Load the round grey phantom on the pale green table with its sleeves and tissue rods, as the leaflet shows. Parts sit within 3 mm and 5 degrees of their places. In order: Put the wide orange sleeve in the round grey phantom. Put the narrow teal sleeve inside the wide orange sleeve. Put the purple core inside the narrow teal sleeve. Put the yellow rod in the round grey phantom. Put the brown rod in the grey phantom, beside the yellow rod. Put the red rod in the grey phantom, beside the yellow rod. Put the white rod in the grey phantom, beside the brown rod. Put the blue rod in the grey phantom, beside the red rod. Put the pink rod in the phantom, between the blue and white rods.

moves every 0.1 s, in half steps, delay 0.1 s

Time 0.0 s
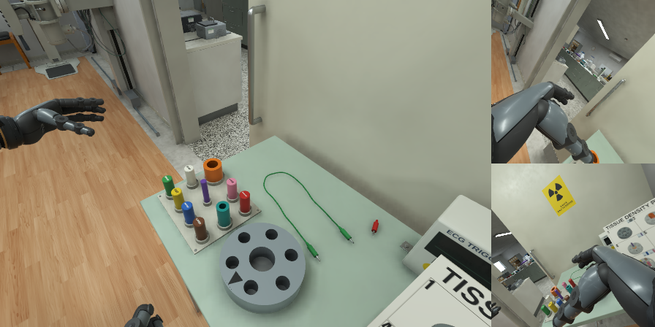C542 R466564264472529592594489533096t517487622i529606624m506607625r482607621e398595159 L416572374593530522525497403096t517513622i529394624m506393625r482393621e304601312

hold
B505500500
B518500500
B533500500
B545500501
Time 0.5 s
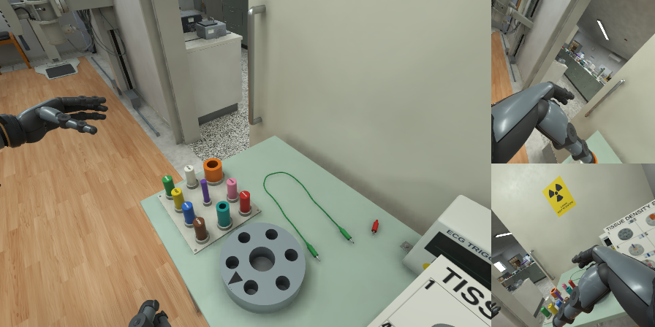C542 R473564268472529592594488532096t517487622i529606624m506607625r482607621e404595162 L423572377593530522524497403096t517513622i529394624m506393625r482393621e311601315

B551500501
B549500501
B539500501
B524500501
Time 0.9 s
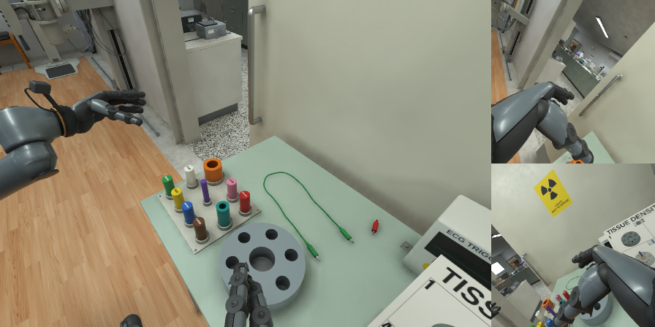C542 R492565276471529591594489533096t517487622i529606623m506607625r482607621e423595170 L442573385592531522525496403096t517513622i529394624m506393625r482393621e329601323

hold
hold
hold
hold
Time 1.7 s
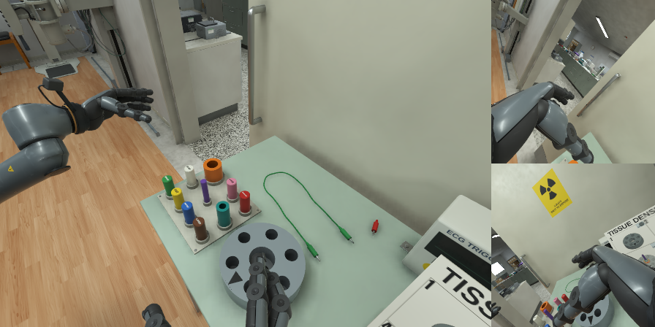C542 R493564277471529591594489533096t517487622i529606623m506607625r482607621e425595171 L442573386593530523525497403096t517513622i529394624m506393625r482393621e331601324

hold
hold
hold
Lr500505501
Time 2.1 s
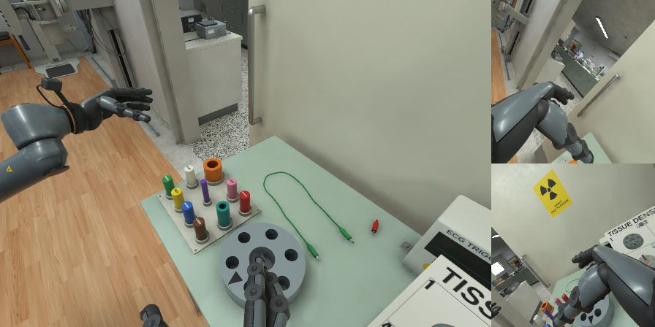C542 R493564277471529591594489533096t517487622i529606623m506607625r482607621e425595171 L442573386593530523525497403096t517513622i529394624m506393625r482393621e331601324

Lr502527499
Lr505559478
Lr504557453
Lr502532450
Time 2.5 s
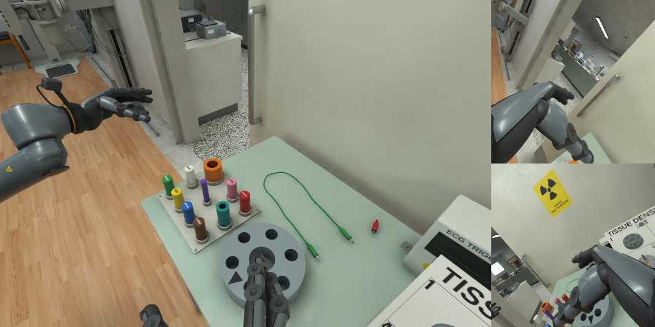C542 R493564277471529591594489533096t517487622i529606623m506607625r482607621e425595171 L442573386593530523525497403096t517513622i529394624m506393625r487458586e331601324

hold
hold
Lr500500497
hold
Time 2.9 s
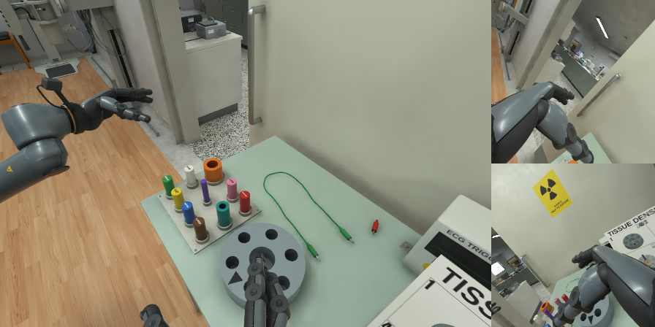C542 R493564277471529591594489533096t517487622i529606623m506607625r482607621e425595171 L442572386593530523525497403096t517513622i529394624m506393625r487460567e331601324

L508498499502502500500
L520496496508508499500
L535492491514514501500
L553488486520518500500
L567486480526524500500
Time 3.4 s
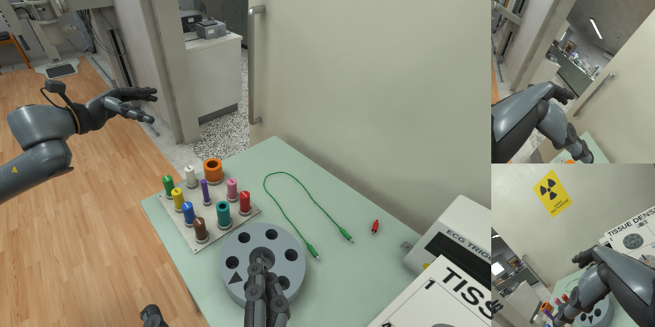C542 R493564277471529591594489533096t517487622i529606623m506607625r482607621e425595171 L450571384594528517516506401096t517513622i529394623m506393625r487460567e333601327

L578484473532530501500e531502534
L589482465538536501500e537502539
L597482454544540502500
L602486443550544502500
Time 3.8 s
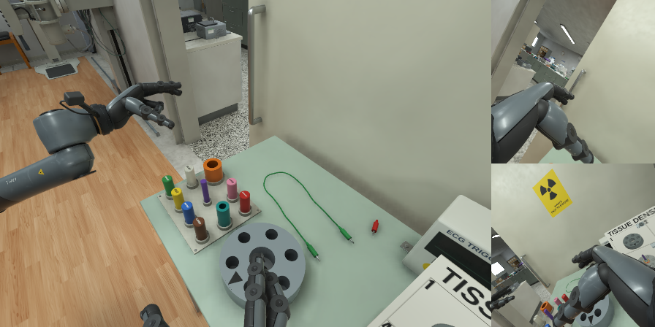C542 R493564277471529591594489533096t517487622i529606623m506607625r482607621e425595171 L466568377596526503495529404096t517513622i529394623m506393625r487460567e341601336

L601490433556548501500
L598496426562552503500
L592504424567552505500
L582514425571554504500
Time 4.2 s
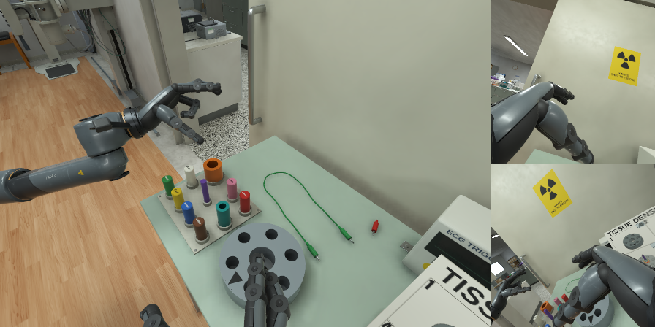C542 R493564277471529591594489533096t517487622i529606623m506607625r482607621e425595171 L487567361593532481464565433096t517513622i529394623m506393625r487460567e353598349

L568526430571556504500
L557536441573556506500
L543546456573556508500e561448561
L528554476571556512500e561444555
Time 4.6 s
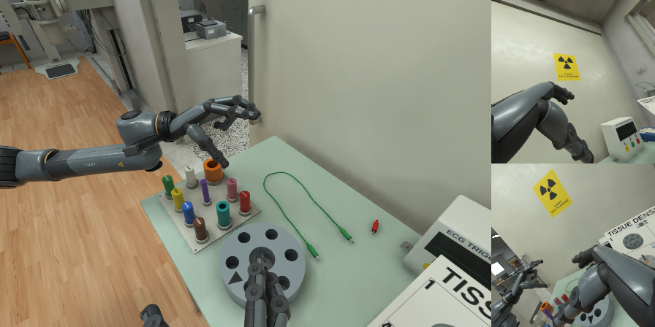C542 R493564277471529591594489533096t517487622i529606623m506607625r482607621e425595171 L501574347581549467446584493096t517513622i529394623m506393625r487460567e367589361

L515562493566554517500e560442547
L505566512562552521500e560440543
L492566529556550525500e557440537
L482558546552546528500e553438532
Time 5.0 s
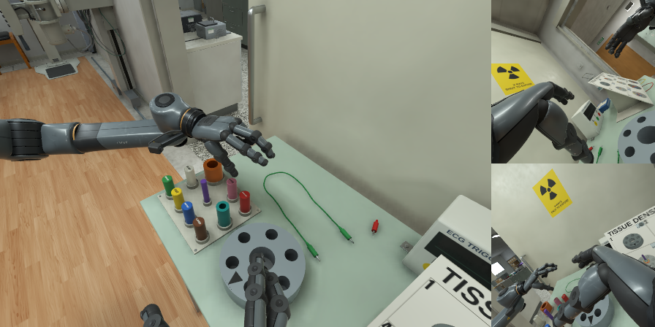C542 R493564277471529591594489533096t517487622i529606623m506607625r482607621e425595171 L502590347556577469447562558096t517513622i529394623m506393625r487460567e379577370

L471546561547540530500e548440526
L462534571541534533500e542442521
L456522576535530533500e538442517
L452508576529524534500e533444515
